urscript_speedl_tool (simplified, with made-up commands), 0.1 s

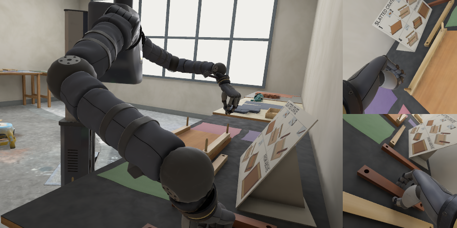R 75 336 413, 0 100 0, 53 0 85, 35, tips 15 20 125, 24 70 126, 6 69 126, -10 40 66, -21 39 59. L 289 196 1195, 0 100 0, -56 0 83, 0, tips 14 -42 122, 24 -49 125, 6 -50 125, -10 -42 60, -21 -40 55. Base. Camera 1160, 1 19 98, 100 -8 0

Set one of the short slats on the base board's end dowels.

right: speedl(in_tool([0.000, 0.000, 0.000, 0.00, 0.00, 0.00]), a=5)
right: rq_move(188)
right: set_thumb([0.000, 0.012, 0.000])
right: set_index([0.000, -0.016, 0.000])
right: set_middle([0.000, -0.016, 0.000])
right: set_ring([0.000, 0.000, 0.000])
right: set_little([0.000, 0.000, 0.000])
left: speedl(in_tool([0.000, 0.000, 0.000, 0.00, 0.00, 0.00]), a=5)
left: rq_move(255)
left: set_thumb([0.000, 0.000, 0.000])
left: set_index([0.000, 0.000, 0.000])
left: set_middle([0.000, 0.000, 0.000])
left: set_ring([0.000, 0.000, 0.000])
left: set_little([0.000, 0.000, 0.000])
set_base([0.000, 0.000, 0.00])
